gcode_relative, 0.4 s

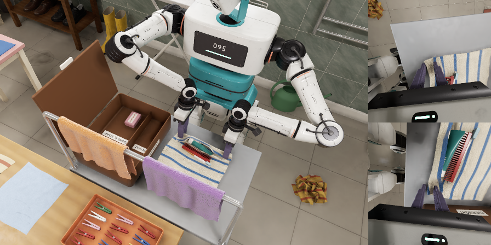R 284 -68 16, 14 0 -99, 99 0 14, 26. L 292 153 17, 14 0 -99, 99 -1 14, 26. Base. Camera 967 229 1066, -56 -24 -79, -44 90 4

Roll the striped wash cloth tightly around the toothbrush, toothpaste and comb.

T1 G91 G1 X0.1 Y0.3 Z-0.9 A0.0 B-0.1 C-0.2 S23.5
T2 G91 G1 X0.1 Y-0.3 Z-0.1 A0.1 B0.1 C0.0 S22.3
